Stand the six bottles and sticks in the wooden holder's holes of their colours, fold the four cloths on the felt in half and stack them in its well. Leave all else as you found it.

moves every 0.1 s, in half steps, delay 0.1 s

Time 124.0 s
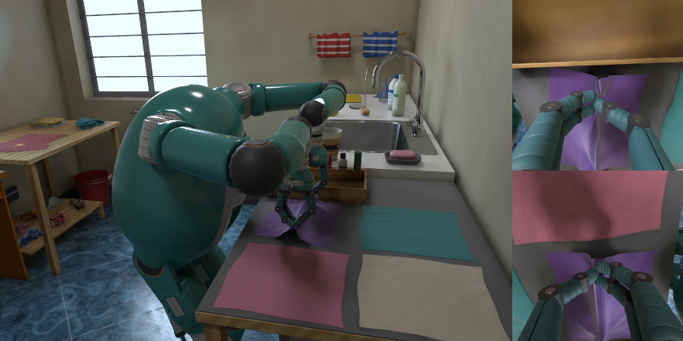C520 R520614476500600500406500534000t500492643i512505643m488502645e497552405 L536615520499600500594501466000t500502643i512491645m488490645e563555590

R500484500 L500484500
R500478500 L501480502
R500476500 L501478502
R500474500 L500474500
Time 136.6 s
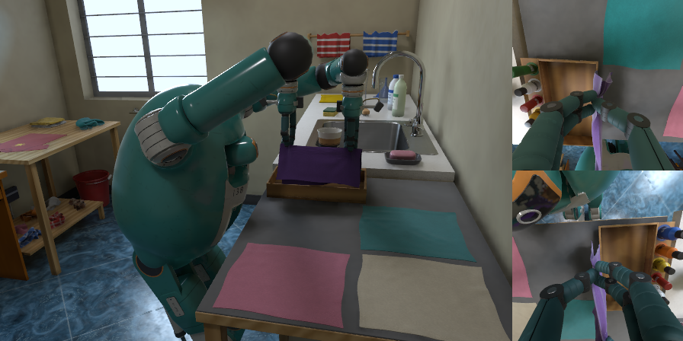C520 R521579534500600500526500597000t500493643i512505645m488500646e515513460 L565583524500600500474500403000t500501643i512491645m488489645e561541596

R495510474e496500476 L497510473
R497516478e495498480 L497516478
R498518482e499504485 L498518482
R497518486 L499518485
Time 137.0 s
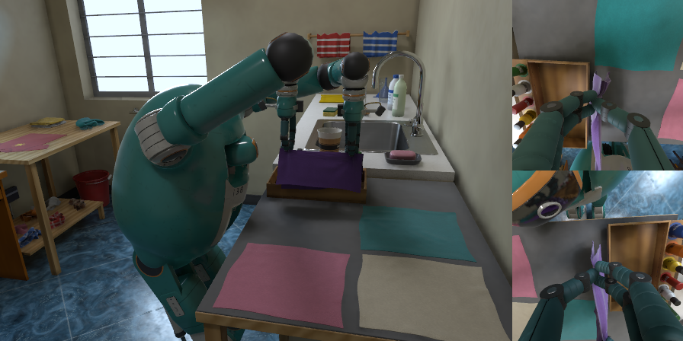C520 R520581529500600500526500597000t500493643i512505645m488500646e515514455 L564585518500600500474500403000t500501643i512491645m488489645e561542591

R499516490 L499516490
R500508494 L500508494
hold
hold
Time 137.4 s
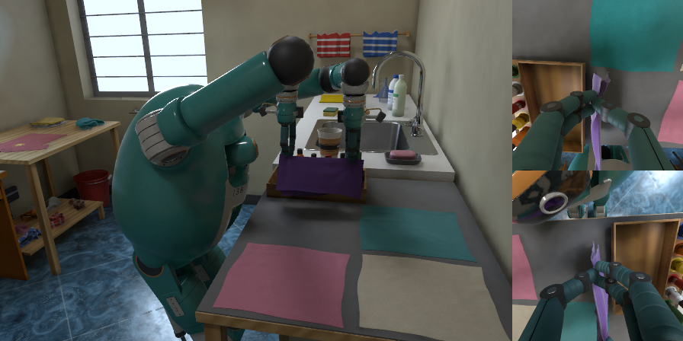C520 R520584527500600500526500597000t500493643i512505645m488500646e515515454 L564588516500600500474500403000t500501643i512491645m488489645e562543590

hold
hold
hold
hold
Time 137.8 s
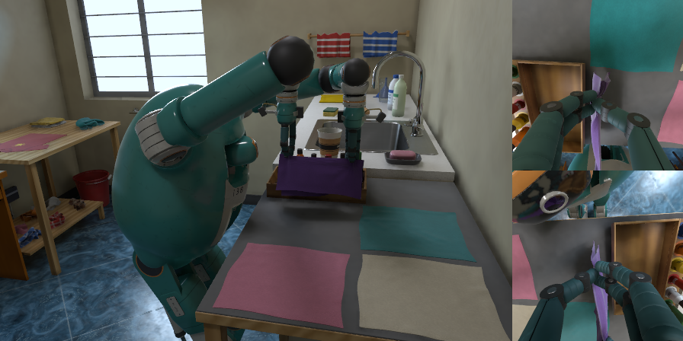C520 R520584527500600500526500597000t500493643i512505645m488500646e515515454 L564588516500600500474500403000t500501643i512491645m488489645e562543590

hold
hold
hold
hold
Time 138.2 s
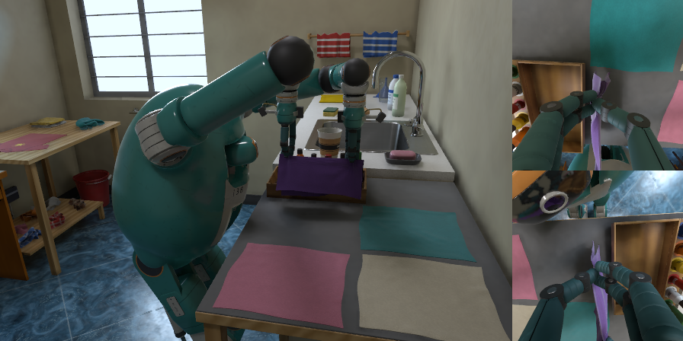C520 R520584527500600500526500597000t500493643i512505645m488500646e515515454 L564588516500600500474500403000t500501643i512491645m488489645e562543590

hold
hold
hold
hold
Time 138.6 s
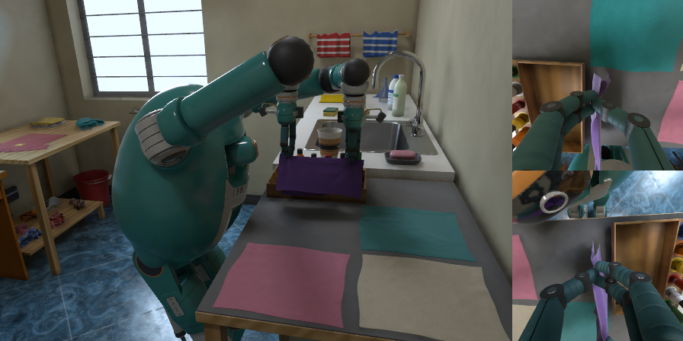C520 R520584527500600500526500597000t500493643i512505645m488500646e515515454 L564588516500600500474500403000t500501643i512491645m488489645e562543590

hold
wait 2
R498504501 L498504501
R499510503 L499510503
R499512503 L499514504
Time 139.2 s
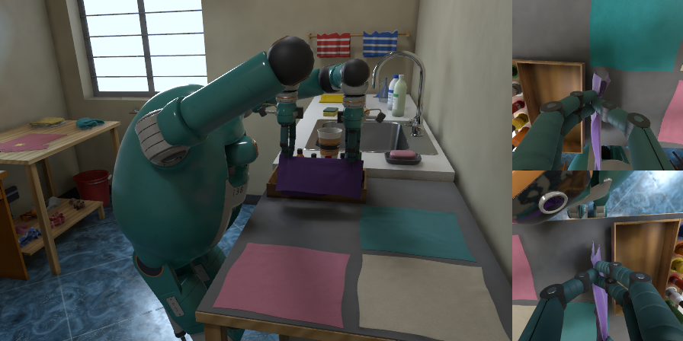C520 R520585527500600500526500597000t500493643i512505645m488500646e516515454 L563589517500600500474500403000t500501643i512491645m488489645e562543590

R499514503 L501514504
R499516504 L501512504
R500516506 L499514504
R498516507 L498516507
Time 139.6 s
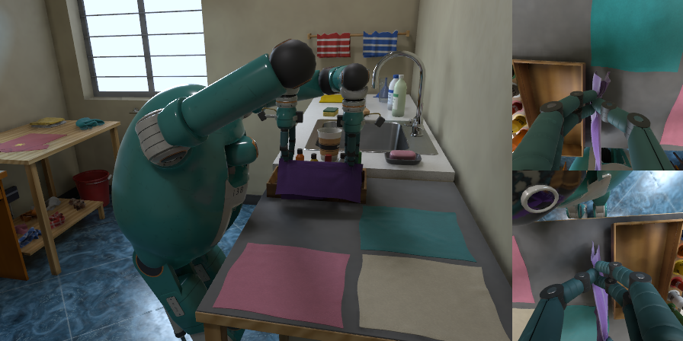C520 R519588528500600500526500597000t500493643i512505645m488500646e517517455 L563592518500600500474500403000t500501643i512491645m488489645e562545591

R498516507 L498516507
R499514509 L501514508
R499514511 L501514510
R500514513502500499500 L500514513
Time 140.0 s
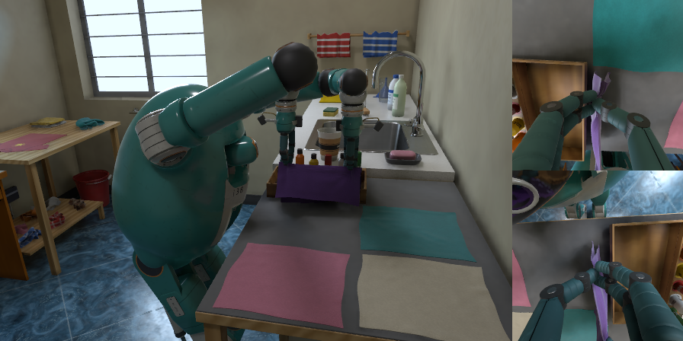C520 R519592530500600500526500597000t500493643i512505645m488500646e518518458 L563595520500600500474500403000t500501643i512491645m488489645e562547594

R501514515 L501514515502500499500
R500512517502500499500 L501512516
R500510519502500499500 L501510521504500499500
R501510523504500499500 L501510523504500499500
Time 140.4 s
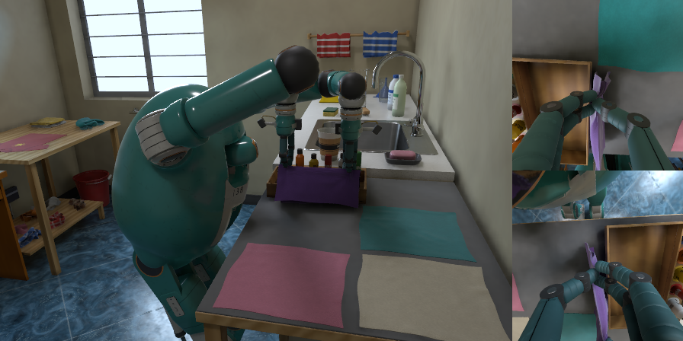C520 R519594534500600501526499597000t500493643i512505645m488500646e519520461 L563598523500600501474501403000t500501643i512491645m488489645e561548597

R502510525506500498500 L502510525504500499500
R502510525506500498500e501500516 L502510525506500498500
R502510525506500498500 L504510524506500498500
R505510526508500497500 L505510526508500497500
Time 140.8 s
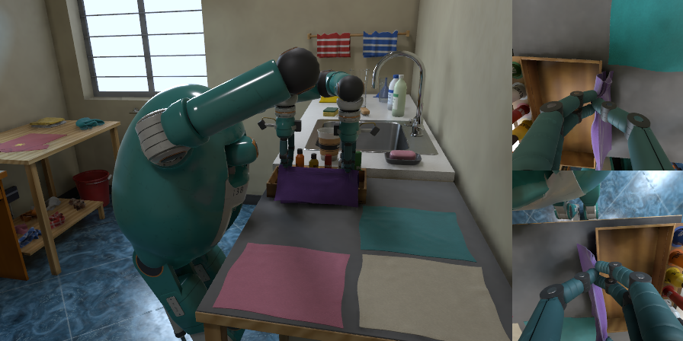C520 R520597539502600505525495597000t500493643i512505645m488500646e520521464 L564600529502600505475505403000t500501643i512491645m488489645e561548600

R505510526508500499500 L507508525508500499500
R504508524510500499500 L506508523510500499500
R504508524511500496500 L506508523511500496500
R505510526511500496500 L507508525511500496500
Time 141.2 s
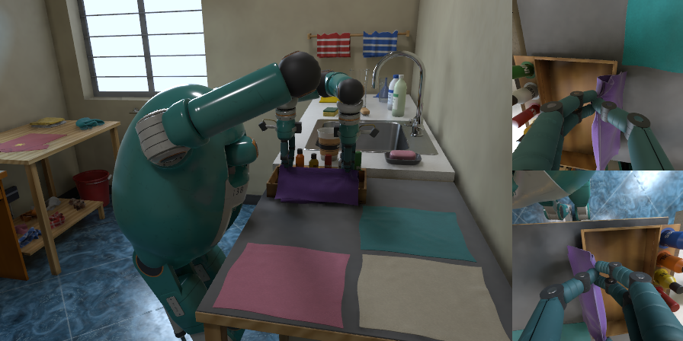C520 R521599545503599512525487596000t500493643i512505645m488500646e521523466 L565602535503599512475513404000t500501643i512491645m488489645e560548602

R505510526512500498500 L505508526511500496500
R507510525512500498500 L507508525511500496500
R507510525511500496500 L508508523512500498500e497484503
R506510523511500496500 L507508525512500498500e496474501
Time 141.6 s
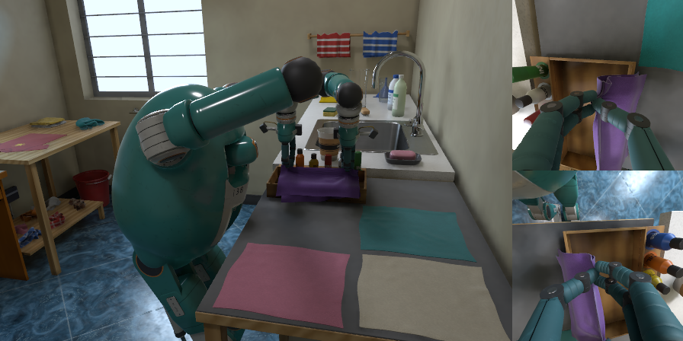C520 R523601551505598521525479594000t500493644i512505645m488500646e522526467 L567604540506598521475522406000t500501643i512491645m488489645e560547603

R504510524514500497500 L507508525511500496500e497480503
R504512524512500498500 L507510525511500496500e499492503
R506510523511500496500 L508506525511500496500e498488501
R506512523511500496500 L506508523512500498500e498488501
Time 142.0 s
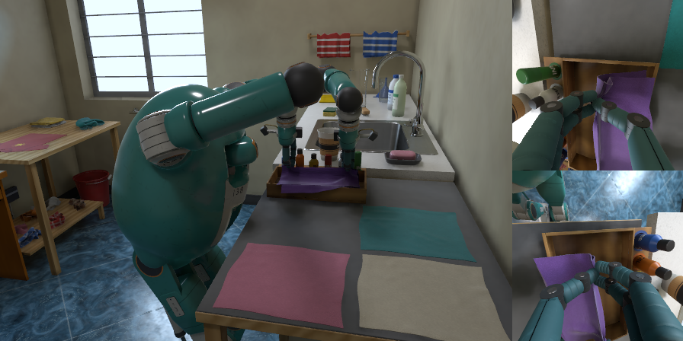C520 R524603556508595529524470592000t500493644i512505645m488500646e523529467 L568606546508595529476531408000t500501643i512491645m488489645e559543603

R504512524512500498500 L505510521510500499500e497490499
R505512521512500498500 L506510519509500497500
R505514521509500497500 L506512519509500497500
R505516521509500497500 L504512518510500499500
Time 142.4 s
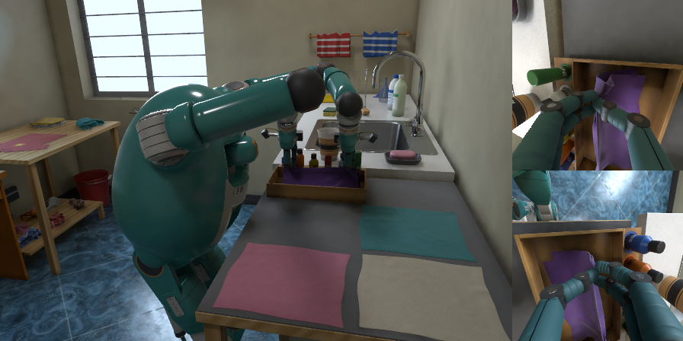C520 R525606562510592537523462589000t500493644i512504645m488500646e524533469 L569608551510593537476538411000t500501643i512491645m488489645e559542603

R505518521509500497500 L505512515509500497500e501492496
R505518520508500499500 L505514513508500497500e500488494
R505516520508500499500 L505512513508500497500e501490496
R503518516508500497500 L504514511508500497500
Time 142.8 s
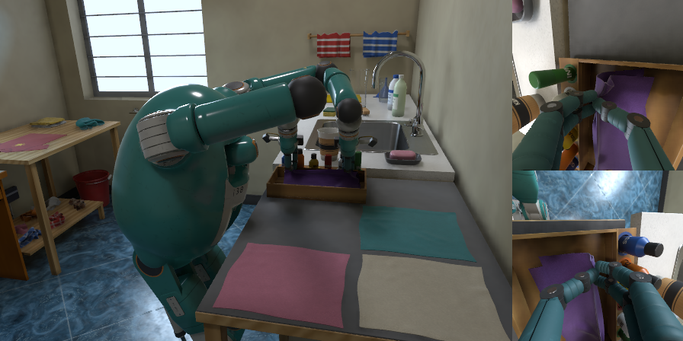C520 R527610566511590543523456587000t500493644i512504645m488500646e525537470 L570611554511590543477544413000t500501643i512491645m488489645e559541602

R502518512506500498500e502510506 L503514509506500498500
R501516508504500499500e500506506 L503512508504500499500
R501516508504500499500e501510504 L502514506504500499500
R500518506504502499500e503514501 L501516504
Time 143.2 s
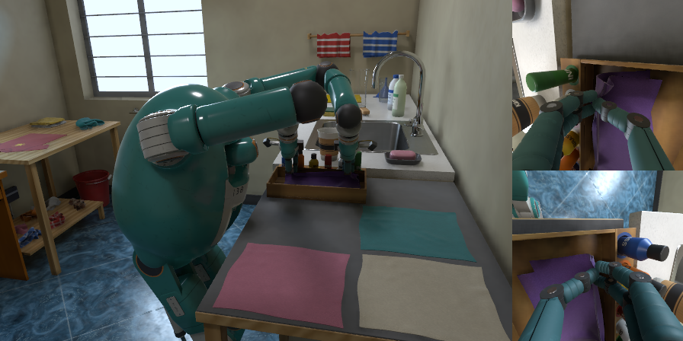C520 R527614569512588546522452585000t500493644i512504645m488500646e526539471 L571614556512588546478548415000t500501643i512491645m488489645e559542601

R501516504504502499500e503512501 L501516504504500499500
R499514503 L501514504
R499512503502500499500 L501514502
R501510502 L501510502502500499500
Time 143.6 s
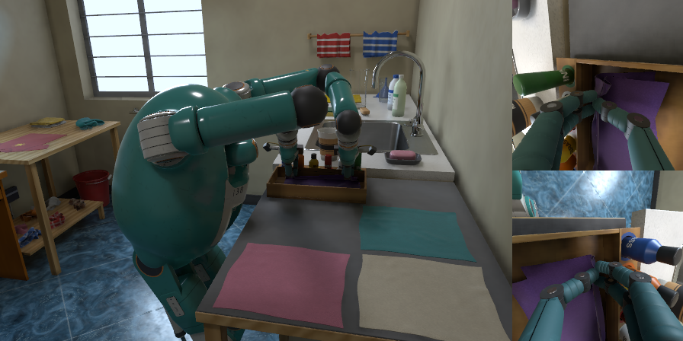C520 R528617569513587548522450584000t500493644i512505645m488500646e526542472 L571617557513587548478549416000t500501643i512491645m488489645e560544601

R500510500 L500510500
R500506500 L502506499
hold
hold
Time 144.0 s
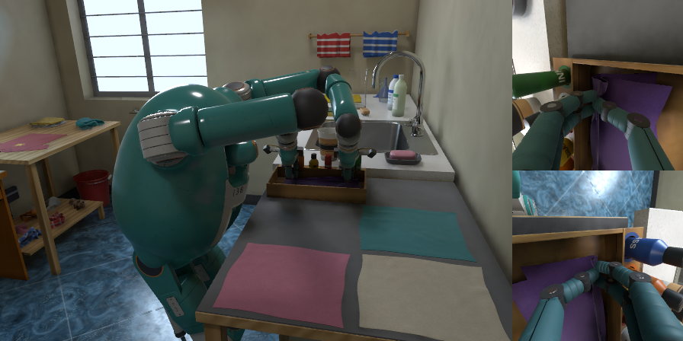C520 R528618569513587548522450584000t500493644i512505645m488500646e526543472 L571619557513587548478550416000t500501643i512491645m488489645e560545600

hold
R499492498498500501500 L500494500496500501500
R499484496494500502500 L499488498494500502500
R498478494492500503500 L499484496492500503500
R497474492491500503500 L499482496491502503500
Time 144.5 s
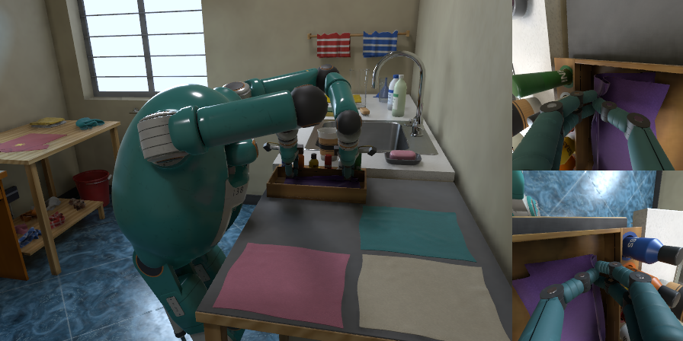C520 R527615569512588545523453585000t500493644i512505645m488500646e526540472 L571616557512589545478546414000t500501643i512491645m488489645e560544602

R497470491489500504500 L499478496488502502500
R497468491489500504500 L498476494488500502500
R497466491486500503500 L497474492487500505500
R498464488486500503500e491466510 L499472492487500505500
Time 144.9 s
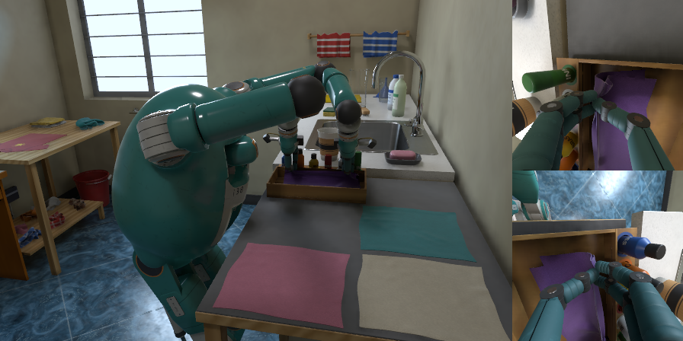C520 R527608566510593537524462589000t500493644i512505645m488500646e524534473 L570611555510593536476538410000t500501643i512491645m488489645e558541607

R498462488485500505500e490466508 L499468492485500505500
R497462486483500506500 L497466491483500506500
R495460487482500504500 L496462489482500504500
R495460487482500504500 L495460487484500503500
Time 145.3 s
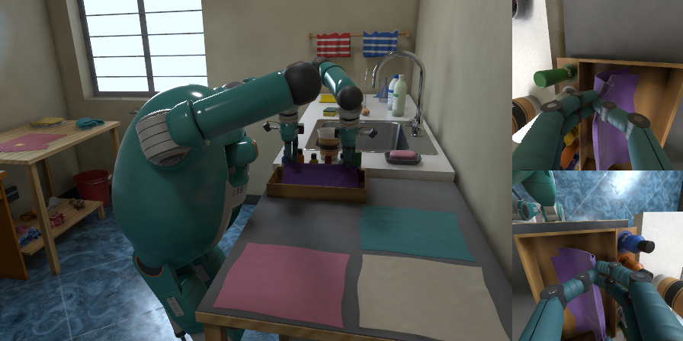C520 R526600563507597525525474593000t500494643i512505645m488500646e522527476 L570604553507597524475525407000t500501643i512491645m488489645e555538612

R495460487482500504500 L497460484485500505500
R497462484485500505500 L496460482483500506500m500512495
R495462480485500505500 L495460480485500505500i500512495
R495462479484500503500 L494462477486500503500
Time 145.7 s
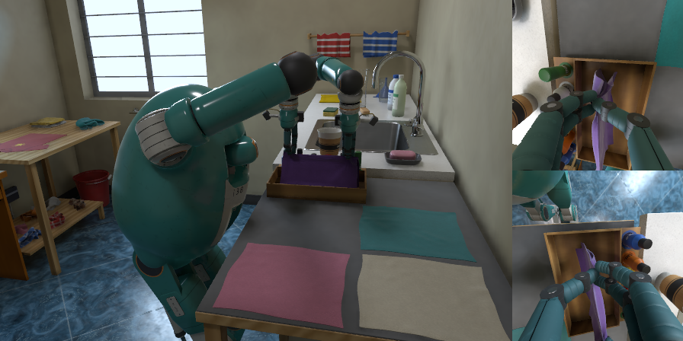C520 R525591559503599513526487596000t500494643i512505645m488500646e520523478 L569595549503599513474513404000t500501643i512491645m488489645e553535614

R495460474486500503500 L495462474486500503500
R494460470486500503500e489474498 L495460472487500505500
R493464468489500504500e489472491 L493464468489500504500e499482490
R493470467491500503500 L492470465491500503500
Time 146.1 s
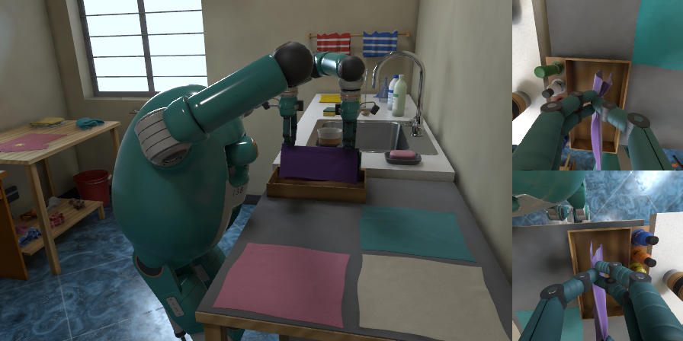C520 R523583552501600503526497597000t500494643i512505645m488500646e518517477 L567586542501600503474503403000t500501643i512491645m488489645e552532614

R494480464 L493478462
R493490462496500501500 L493490462498500501500
R494494458 L495494460
R494496458 L494496458
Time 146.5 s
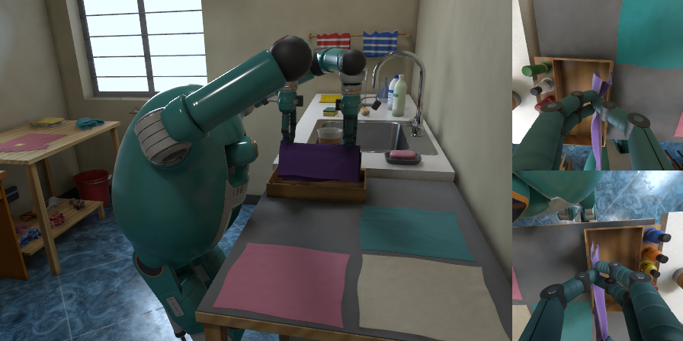C520 R522579544500600500526500597000t500494643i512505645m488500646e517515470 L566583533500600500474500403000t500501643i512491645m488489645e555530607

R494498458 L496498457
R496498459 L496500459
R495498461e493494462 L496500463
R495500468e492492465 L495500468
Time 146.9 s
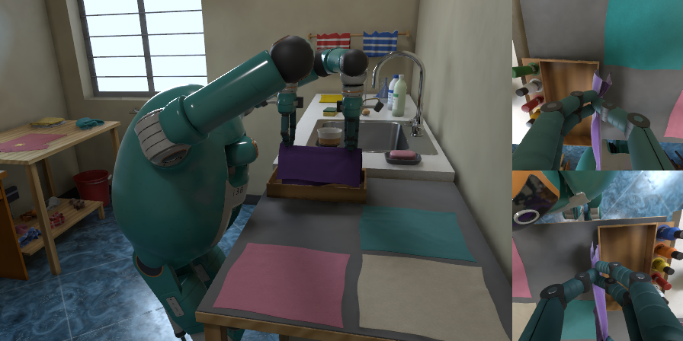C520 R521579535500600500526500597000t500494643i512505645m488500646e516514461 L565583525500600500474500403000t500501643i512491645m488489645e557530598

R497506472 L497504472
R498512475 L496512476
R497514480 L497514480497500499500
R497518484 L499518484
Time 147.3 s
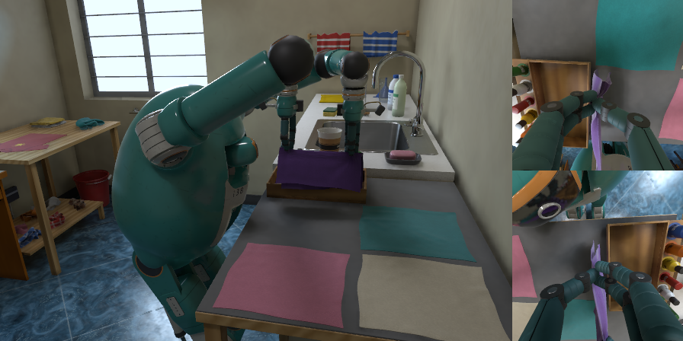C520 R520581529500600500526500597000t500494643i512505645m488500646e516515456 L564585519500600500474500403000t500501643i512491645m488489645e559531593

R497518486 L499518485
R499514490 L500514487e502502487
R500508494 L500510494e499496496
hold
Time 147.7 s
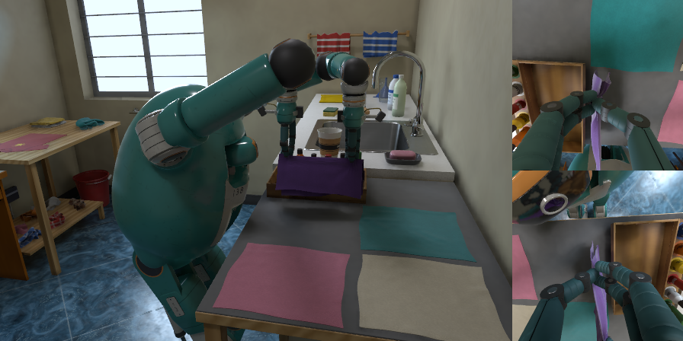C520 R520584527500600500526500597000t500494643i512505645m488500646e516516453 L564588516500600500474500403000t500501643i512491645m488489645e559532591

hold
hold
R500500500
hold
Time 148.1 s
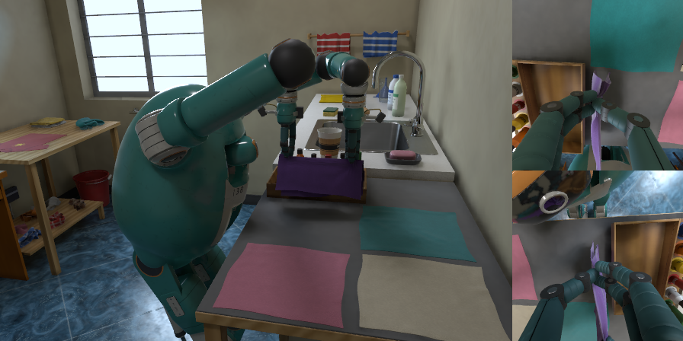C520 R520584527500600500526500597000t500494643i512505645m488500646e516516453 L564588516500600499474500403000t500501643i512491645m488489645e559532591

hold
hold
hold
R499504503 L499504503
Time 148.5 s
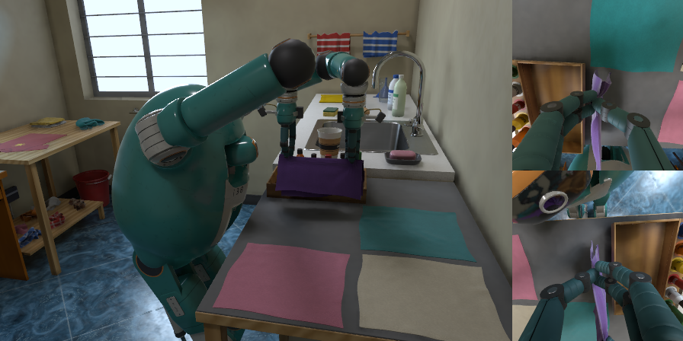C520 R520584527500600500526500597000t500494643i512505645m488500646e516516453 L564588516500600499474500403000t500501643i512491645m488489645e559532591

R498508505 L499506504
R498510505 L499510504
R498512505 L498512507
R498514507 L499514509
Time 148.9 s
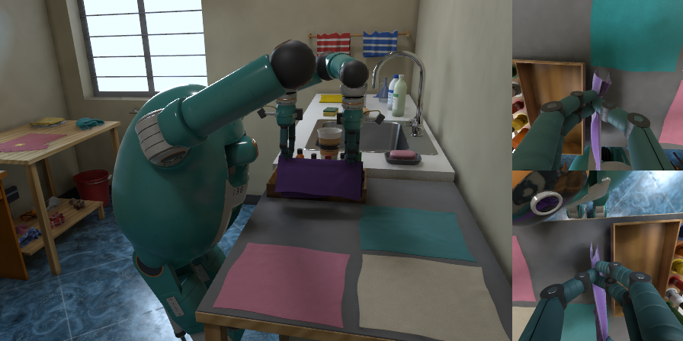C520 R519586528500600500526500597000t500494643i512505645m488500646e517517455 L563590517500600499474499403000t500501643i512491645m488489645e559533592

R497514510 L499514509
R497514510 L499514509
R498516511 L498514511
R498516513 L498516511
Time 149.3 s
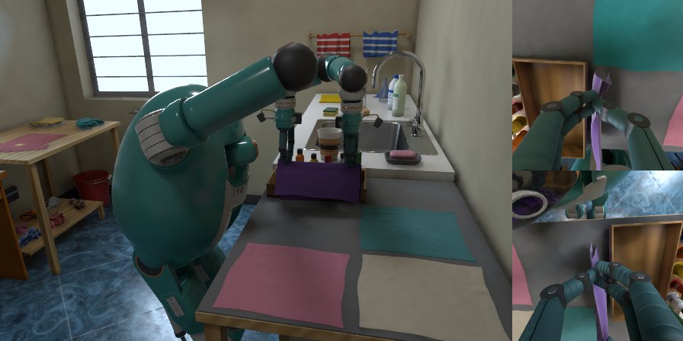C520 R519590530500600500526500597000t500494643i512505645m488500646e518518457 L563593520500600499474500403000t500501643i512491645m488489645e559534595

R498516513 L498516513
R498516513 L499516515
R497516516 L500516517
R498514520 L498516520
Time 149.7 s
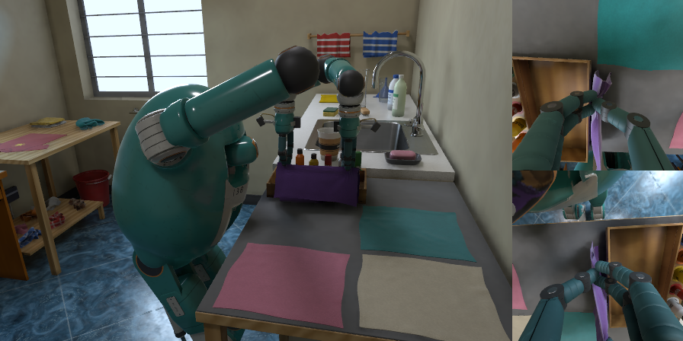C520 R518593533500600500526500597000t500494643i512505645m488500646e519520461 L563597523500600499474500403000t500501643i512491645m488489645e559536598

R499514522 L499514522
R499514522 L499514522
R499516522 L499516522
R501516523 L501516523
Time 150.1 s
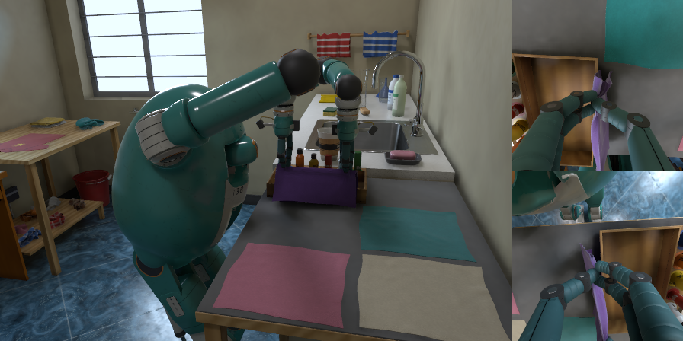C520 R518597538500600500526500597000t500494643i512505645m488500646e520522466 L562600528500600499474500403000t500501643i512491645m488489645e558537603

R503518522 L503516520
R503520522 L505518520
R503520520 L505518520
R503520520 L502518518
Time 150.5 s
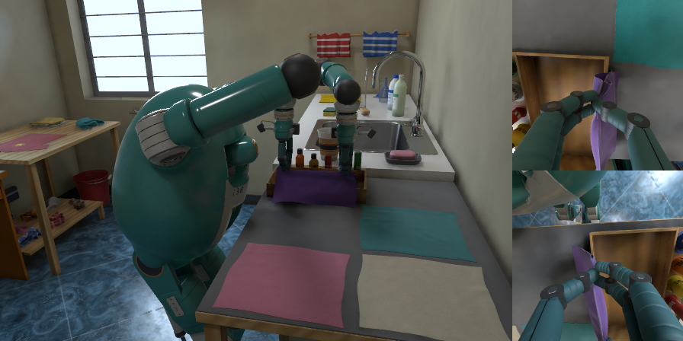C520 R519601543500600500526500597000t500494643i512505645m488500646e522525471 L563604532500600499474500403000t500501643i512491645m488489645e557539607

R503522522 L502518518
R503524522e502510525 L504518518
R505522520e501508523 L506518519501500502500
R505520521e501510523 L506518519
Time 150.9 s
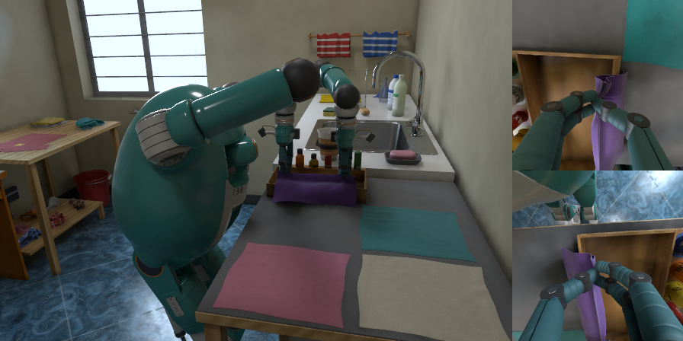C520 R520606548500600500526500597000t500494643i512505645m488500646e522528476 L564608536500600500474500403000t500501643i512491645m488489645e556541610

R505520521 L505518520
R505520521 L505516520
R505520520 L505516520
R505518520 L504514518
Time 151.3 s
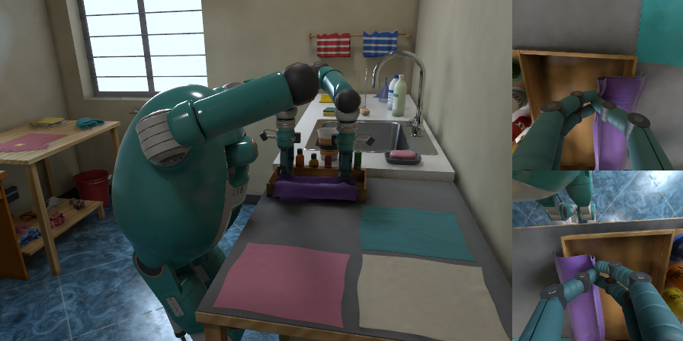C520 R521610552500600500526500597000t500494643i512505645m488500646e523531481 L565612541500600500474500403000t500501643i512491645m488489645e555543614

R505518520 L506514517
R505518521 L506514517
R505516521 L504512518
R505512520 L504512518
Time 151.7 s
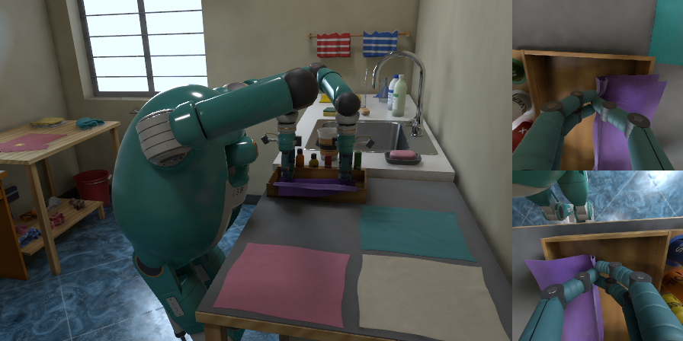C520 R522614557500600500526500597000t500494643i512505645m488500646e523534486 L566615545500600500474500403000t500501643i512491645m488489645e553544617

R504512518 L506512517
R504512518 L506510517
R504510518 L505508515
R505508515 L503506516
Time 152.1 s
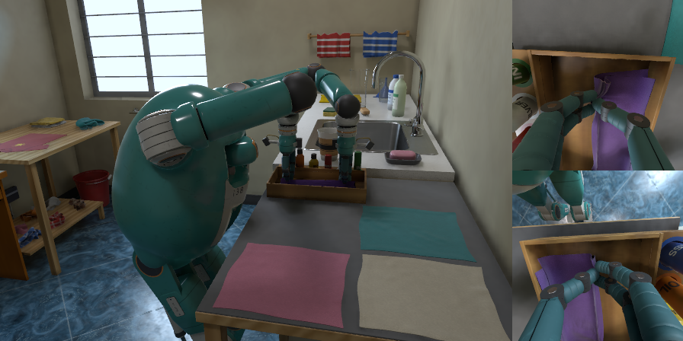C520 R523616561500600500526500597000t500494643i512505645m488500646e522537490 L567617548500600500474500403000t500501643i512491645m488489645e552545620

R503508516 L503506514
R503506514 L504506511
R503506514 L504506511e494496508
R504504511 L503504509e494494508
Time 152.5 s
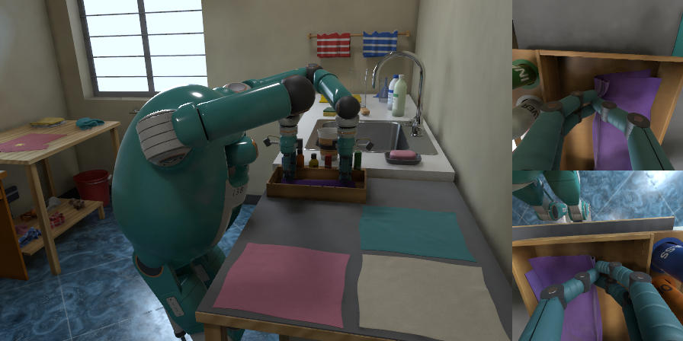C520 R524618564500600500526500597000t500494643i512505645m488500646e522538493 L568618551500600500474500403000t500501643i512491645m488489645e551545622

R503504508 L503502508e496496506
R501502504 L501502504
hold
hold
R499500503 L501502502496500501500
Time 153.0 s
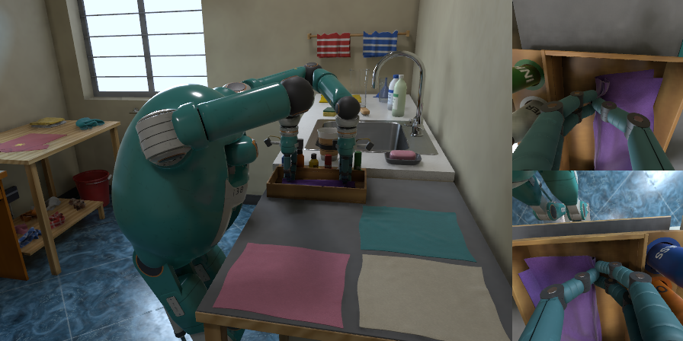C520 R525618565500600500526500597000t500494643i512505645m488500646e522539494 L568619552500600500475500403000t500501643i512491645m488489645e550544623

R499502504496500501500 L501502504492500503500
R500502506494500502500 L500502506488500502500
R503502508492500501500 L502502506488500502500
R502502506492500501500 L502502506489500504500
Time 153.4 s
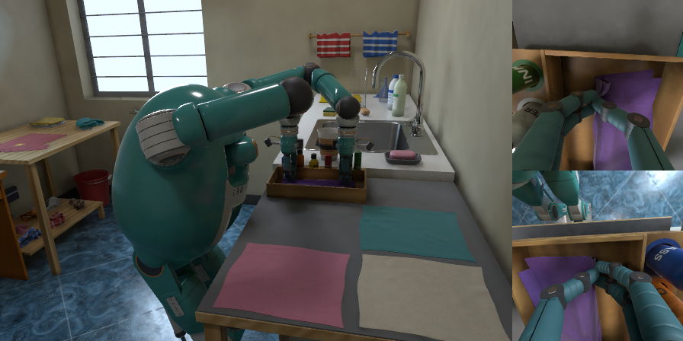C520 R525619566499600497526503597000t500494643i512505645m488500646e520540497 L568619553499600493475493404000t500501643i512491645m488489645e547544627

R501502504 L501500504491500503500
R501500502498500501500 L501500502
hold
hold
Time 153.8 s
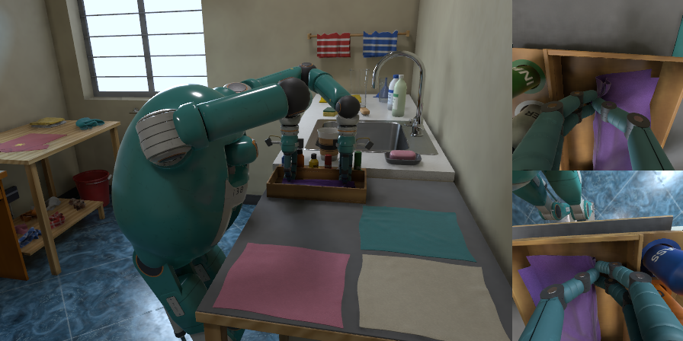C520 R525619567498600493526507596000t500494643i512505645m488500646e520540499 L568619554497599488475488404000t500501643i512491645m488489645e546545629

R499500498 L499498496
R498498494t500508496i500495498m500494496 L498498494t500494496i500507497m500507497
Rt500496500i500505501m500508500 L498498494t500507501i500498500m500499500
R499498498t500488502i500512502m500517501 L499498498t500517502i500492501m500493501
